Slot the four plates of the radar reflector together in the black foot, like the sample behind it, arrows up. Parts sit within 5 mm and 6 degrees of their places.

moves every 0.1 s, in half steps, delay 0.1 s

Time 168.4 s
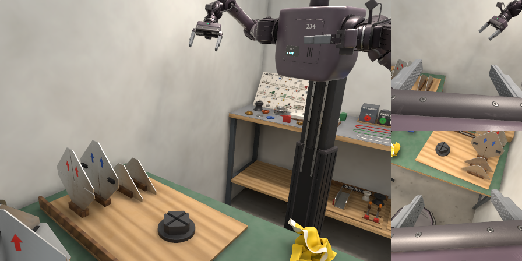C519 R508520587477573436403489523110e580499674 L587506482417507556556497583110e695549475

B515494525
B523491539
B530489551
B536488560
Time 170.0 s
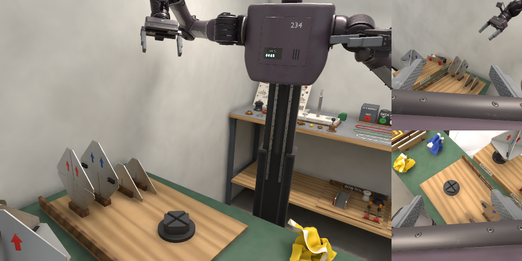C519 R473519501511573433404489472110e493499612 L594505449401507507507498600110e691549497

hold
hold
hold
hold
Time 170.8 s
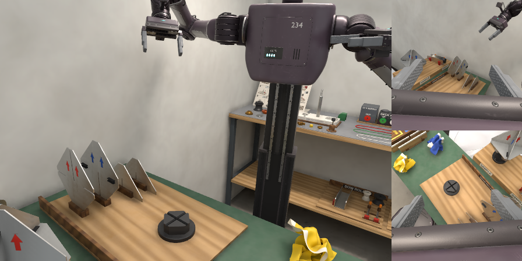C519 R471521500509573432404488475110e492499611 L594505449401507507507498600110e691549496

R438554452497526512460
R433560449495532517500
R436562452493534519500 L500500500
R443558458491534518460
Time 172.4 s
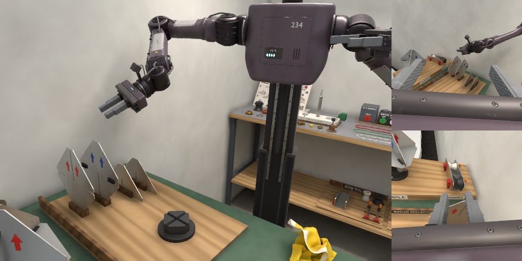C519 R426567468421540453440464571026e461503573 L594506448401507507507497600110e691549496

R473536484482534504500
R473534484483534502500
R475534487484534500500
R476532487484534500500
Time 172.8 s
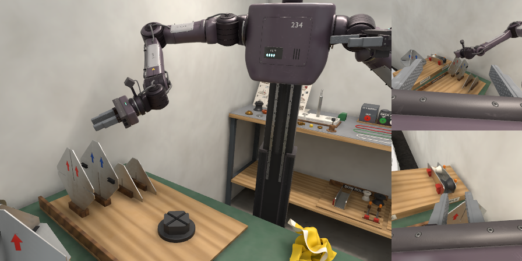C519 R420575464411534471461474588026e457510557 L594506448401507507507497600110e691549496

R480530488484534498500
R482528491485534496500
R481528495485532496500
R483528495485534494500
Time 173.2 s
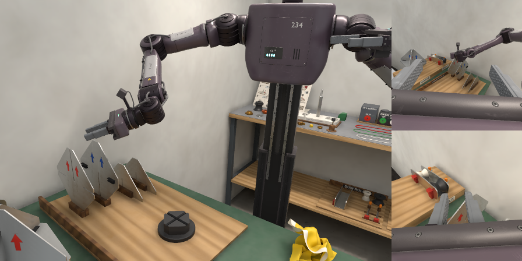C519 R415582462406534491485486598026e460522548 L594506448401507507507497600110e691549496

R485526496486534492500
R488526497486534492500
R488522497486534490500
R490522497489534489500
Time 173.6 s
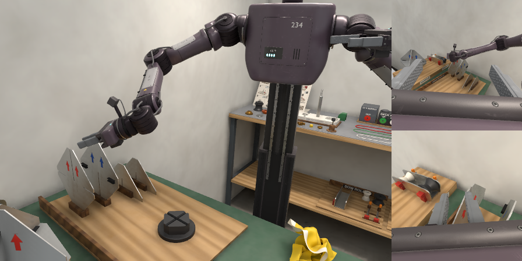C519 R411589460409541511511497599026e465535540 L594506448401507507507497600110e691549496

R492520500489532489500
R493518502489532489500
R495518505491534487500
R497516503492534485500
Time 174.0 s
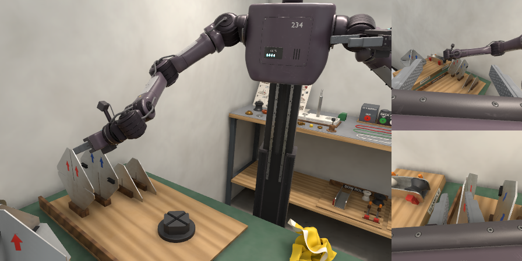C519 R409594461419550530537502593026e472542530 L594506448401507507507497600110e691549497

R498514506494532484500
R498514508494532484500
R497512510495528486500
R499510510497522489500
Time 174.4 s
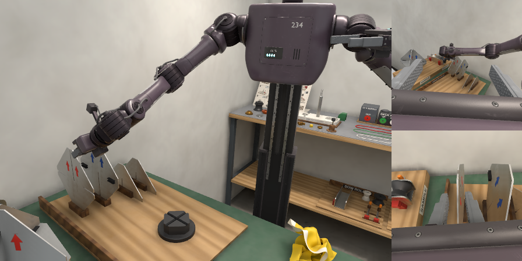C519 R409597462435561546558501581026e477544519 L594506448401507507507497600110e691549497

R497508510498516491500
R495506509500508494500
R498504508
R501500504498500499500
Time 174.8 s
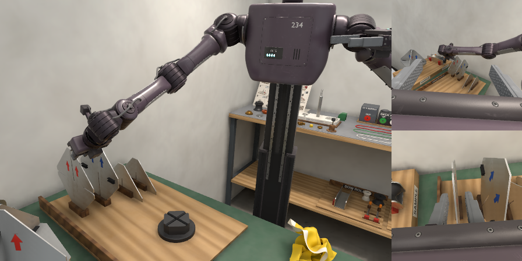C519 R408599463442564550564498577026e479543515 L594506448401507507507497600110e691549497

hold
hold
hold
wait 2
R503496505
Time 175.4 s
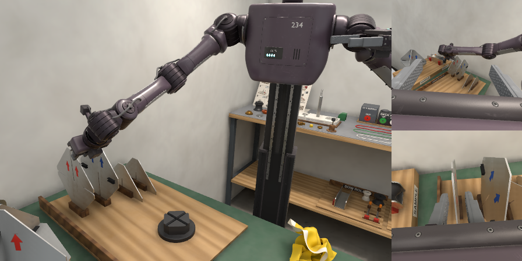C519 R408599463442565550564498577026e479543515 L594506448401507507507497600110e691549497

hold
hold
hold
R485516510
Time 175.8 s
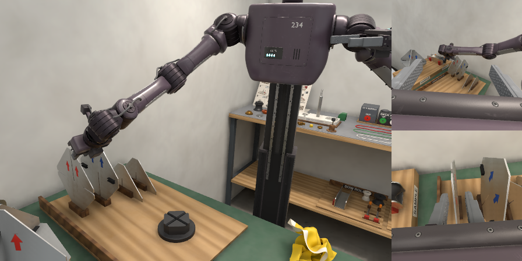C519 R408599463442565550564498577026e479543516 L594506448401507507507497600110e691549497

R470532519
R466538526
R467534528500500500500
R477526525
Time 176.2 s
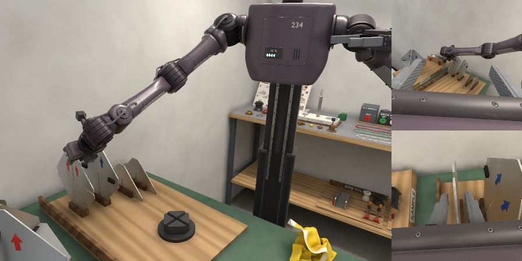C519 R401607468442564550564498576026e480542513 L594506448401507507507497600110e691549497

R485516517
R495506511
hold
R503498503
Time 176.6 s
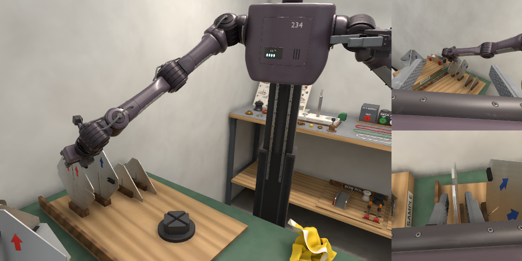C519 R398609470442564550564498577026e480541512 L594506448401507507507497600110e691549497

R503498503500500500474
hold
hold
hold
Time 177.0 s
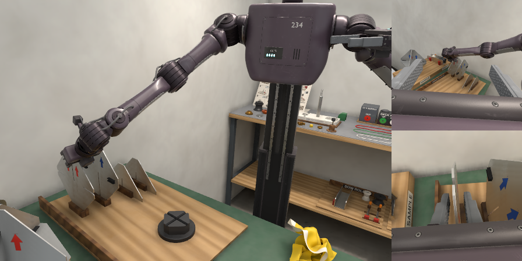C519 R398610470442564550564498577008e480541511 L594506448401507507507497600110e691549497

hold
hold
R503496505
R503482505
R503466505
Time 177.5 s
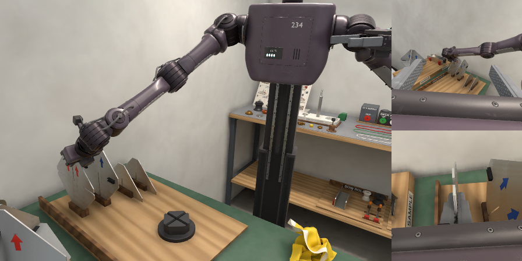C519 R398609470442564550564498577003e479542513 L594506448401507507507497600110e691549497

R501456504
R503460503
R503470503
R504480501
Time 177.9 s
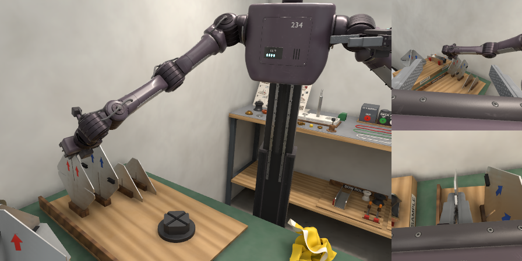C519 R398601470442565550564498577003e477542517 L594506448401507507507497600110e691549497

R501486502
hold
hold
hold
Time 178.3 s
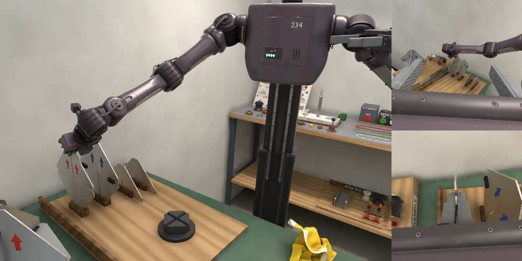C519 R398600470442565550564498577003e476542518 L594506448401507507507497600110e691549497

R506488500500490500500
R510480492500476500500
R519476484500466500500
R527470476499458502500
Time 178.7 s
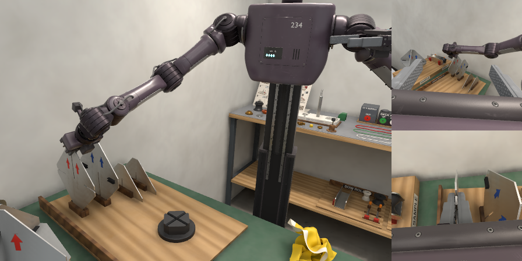C519 R399599470439565545558497582005e475544525 L593506448401507507507497600110e691549497

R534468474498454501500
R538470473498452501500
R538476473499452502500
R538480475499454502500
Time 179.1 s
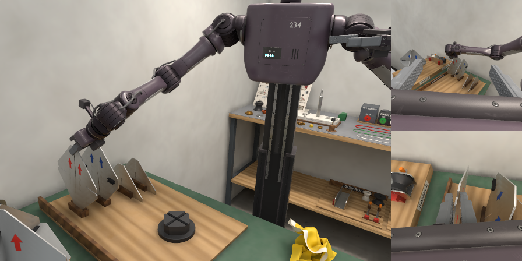C519 R405596465429565526533498595013e473547537 L593505448401507507507497600110e691549497

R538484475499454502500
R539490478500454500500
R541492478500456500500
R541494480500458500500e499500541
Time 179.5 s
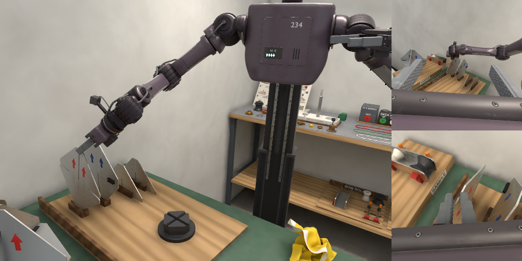C519 R412593459424565502502499600000e472546547 L594506448401507507507497600110e691549497

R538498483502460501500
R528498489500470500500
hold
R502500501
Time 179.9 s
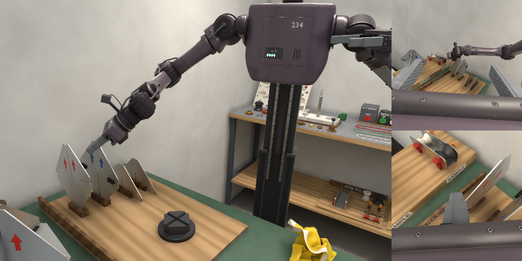C519 R419592456425564483477499597000e472545554 L594506448401507507507497600110e691549496

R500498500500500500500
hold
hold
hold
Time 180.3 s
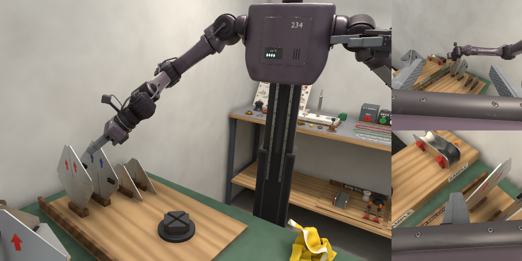C519 R419592455426565483477499597000e472545554 L594506448401507507507497600110e691549496

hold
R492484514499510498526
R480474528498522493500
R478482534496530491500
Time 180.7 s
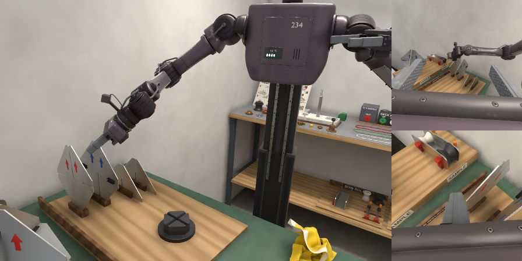C519 R418590457426565487482500598000e474548553 L594506448401507507507497600110e691549496

R482492535497534489500
R484498529496536491500
R485502523498536493500
R485504519500536494500
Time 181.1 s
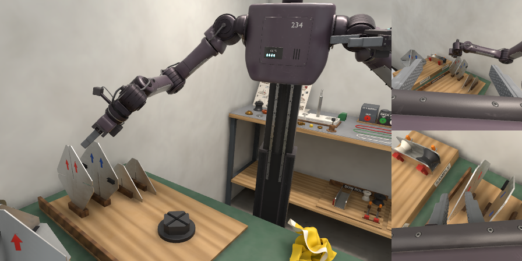C519 R413589464430571504508503600026e477552548 L594506448401507507507497600110e691549496

R485504517499536496500
R486506513499536498500
R485508510499538498500
R483510508499538498500
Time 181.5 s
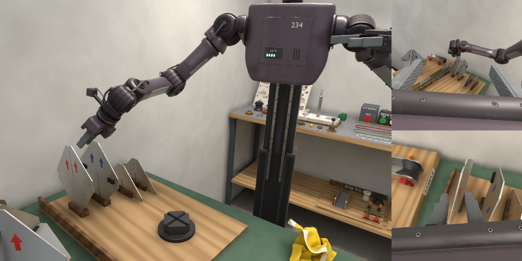C519 R410591467436573522535503593026e477551538 L594506448401507507507497600110e691549496

R484512506498536499500
R484516506499530502500
R483518508499524502500
R485516510498518499500
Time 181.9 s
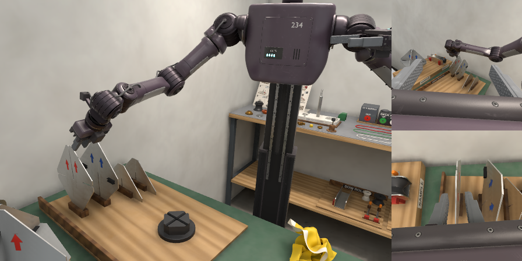C519 R406595468444574537558503581026e476547528 L594506448401507507507497600110e691549497

R489514509498512499500
R496508507
hold
hold
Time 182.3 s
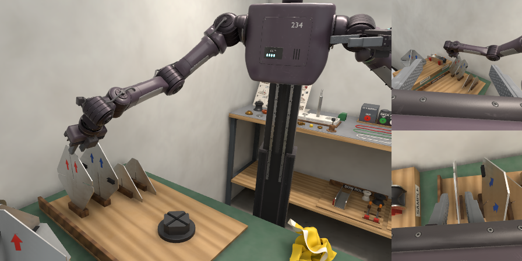C519 R404597469447574541564504577026e476547526 L594506448401507507507497600110e691549497

hold
R491516512
R478536521
R472542526
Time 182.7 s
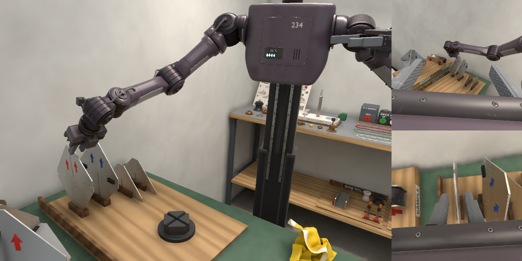C519 R402600470447574541564504577026e476546526 L594506448401507507507497600110e691549497

R473538524
R478530519
R488518513
R496506507
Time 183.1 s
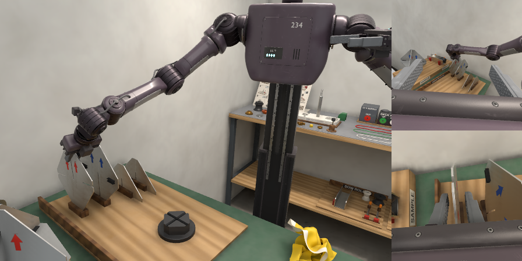C519 R396608475447574541564504577026e476546525 L594506448401507507507497600110e691549497

R501500504
hold
R501498502500500500474
R501498502
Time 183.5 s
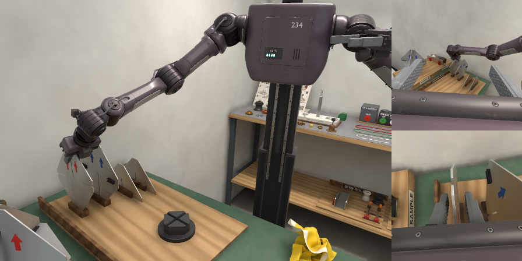C519 R396609475447574541564504577026e476546525 L594506448401507507507497600110e691549497

hold
hold
hold
hold
hold
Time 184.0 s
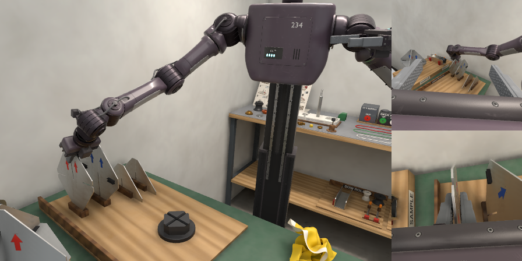C519 R396609475447574541564504577003e476546524 L594506448401507507507497600110e691549497

hold
R503494505
R503474503
R503452503
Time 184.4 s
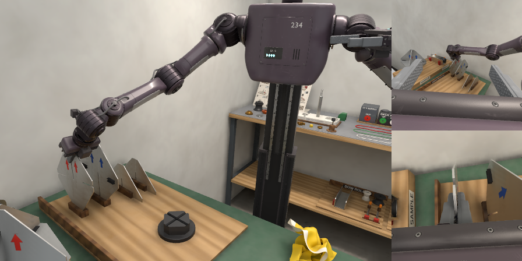C519 R396609475447574541564503577003e476546525 L593506448401507507507497600110e691549497

R503438503
R507458504
R506478502
R502490499
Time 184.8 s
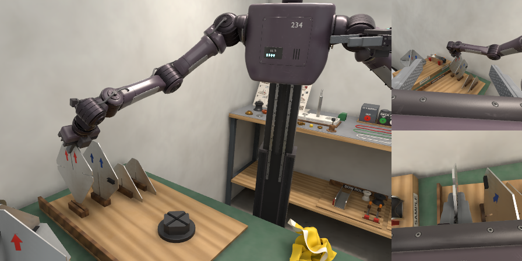C519 R396599475447574541564504577003e475545528 L594505448401507507507498600110e691549497

hold
hold
R507488498499488502500
R512480493499476502500
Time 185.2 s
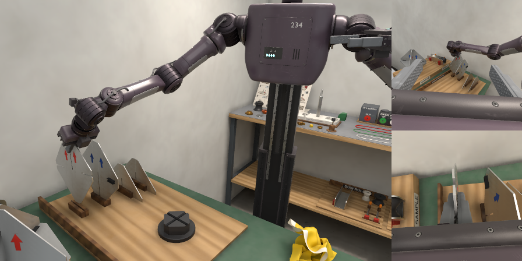C519 R396599474445574539561504579003e475546529 L593506448401507507507497600110e691549497

R520480487498468501500
R526482480497466503500
R532486475497464503500
R534486474497464503500
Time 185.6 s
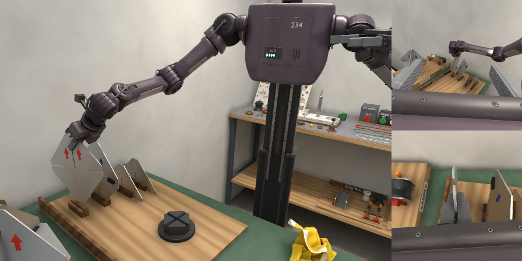C519 R401596470436573522539506592003e475549539 L594506448401507507507497600110e691549497

R536488475497462503500
R535490476497462503500
R535490478497464503500
R539492478499464504500e506506533
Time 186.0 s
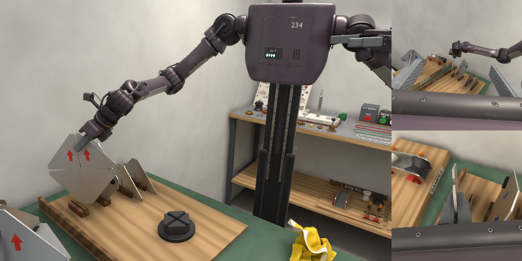C519 R408594464431572501510509599003e476551549 L594506448401507507507497600110e691549496

R539492478499464504500e506504533
R539492478497462503500e501498534
R541492478497462503500
R543494481499464504500
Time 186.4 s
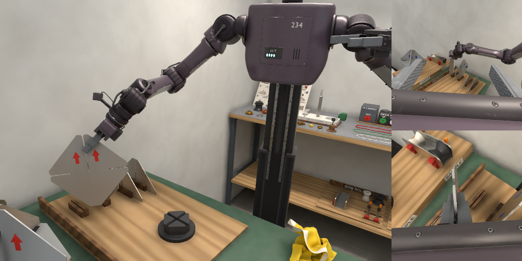C519 R417593458432570480481510598003e477551557 L594506448401507507507497600110e691549496

R540492482497464503500
R542492482497462503500
R544492483499462504500
R544494483499464504500
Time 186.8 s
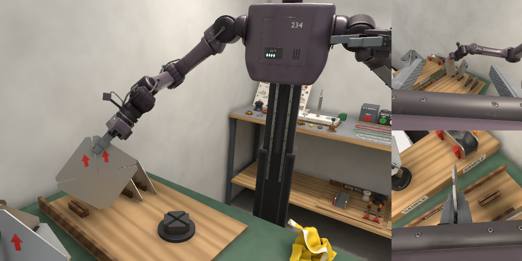C519 R426592454439568460454511588003e475547564 L594506448401507507507497600110e691549496

R544494483497464503500
R545494485498464501500
R545494487499462502500
R545494487499462504500e493482517
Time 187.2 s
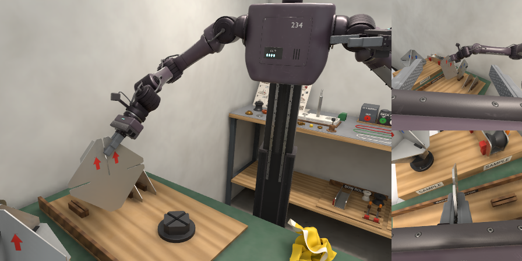C519 R436591450452567443431511571003e473542569 L594506448401507507507497600110e691549496

R544494489497464503500
R546494490497464503500
R546494490497462503500
R546496492499464504500
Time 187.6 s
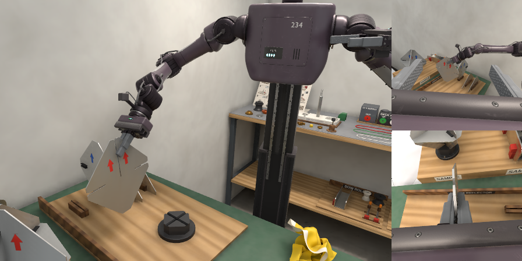C519 R446591447469565430413510548003e471537572 L594506448401507507507497600110e691549496

R545494494499464504500
R547496494497462503500
R547498496497462503500
R546496498499464504500
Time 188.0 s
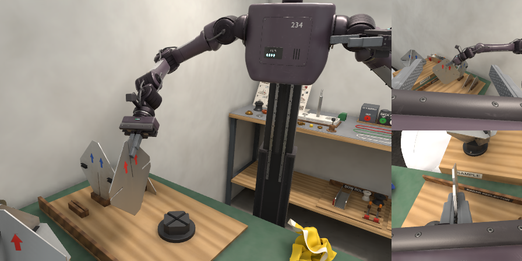C519 R455591445488563423403508522003e469533573 L594506448401507507507497600110e691549496

R544494498499464504500
R546496498498464501500
R546496500498464501500
R545498502499462504500
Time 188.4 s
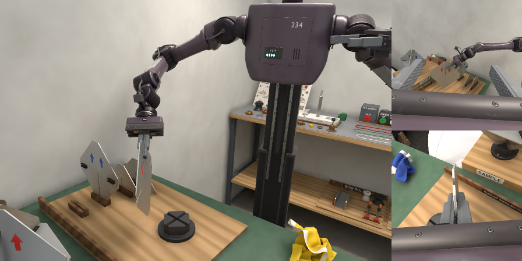C519 R465591444509562422400506494003e467531572 L594506448401507507507497600110e691549496

R545498504499462504500
R543498503497464503500
R542498505498464501500
R544500508499462502500
